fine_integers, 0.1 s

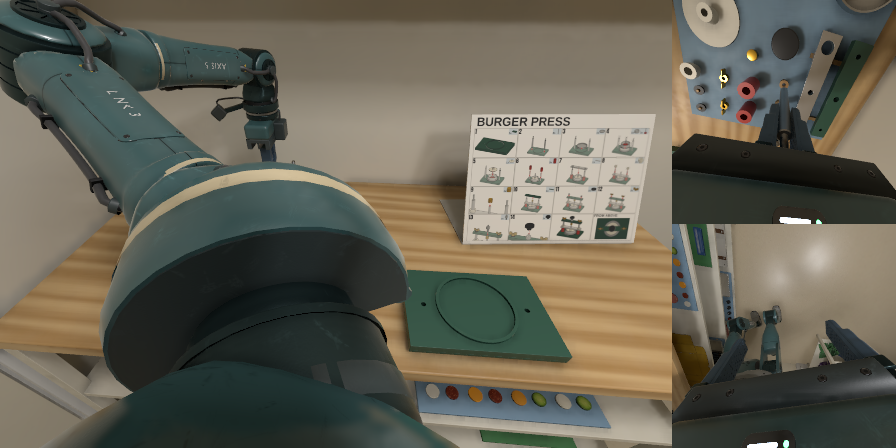R 307 -281 263, 0 0 -100, 0 -100 0, 110. L 90 686 163, 0 0 -100, 37 93 0, 15. Base. Head 72 39. Camera 55 82 482, 23 74 -64, 95 -30 0
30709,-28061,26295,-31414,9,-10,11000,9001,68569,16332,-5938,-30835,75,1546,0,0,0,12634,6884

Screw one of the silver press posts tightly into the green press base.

30696,-28127,26302,-31406,9,-11,11000,9360,67951,20376,-6207,-30786,76,0,3,-3,0,12630,6884
